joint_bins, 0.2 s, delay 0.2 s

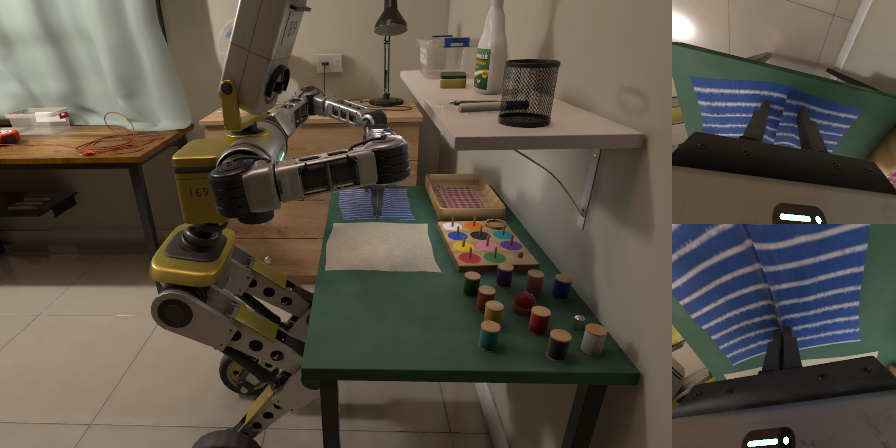R joints 97 -5 -94 88 97 -85 5, 351 111 733, 0 0 -100, 100 -6 0, 2. L joints 120 71 -121 123 -84 83 -45, 359 299 733, 1 0 -100, 100 -6 1, 38. Torso joints 174. Base. Camera 246 -1012 1212, -1 91 -42, 100 0 -3

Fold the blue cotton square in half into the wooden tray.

128 128 128 128 128 128 128 0 127 126 129 125 130 128 127 52 128 128 128 128
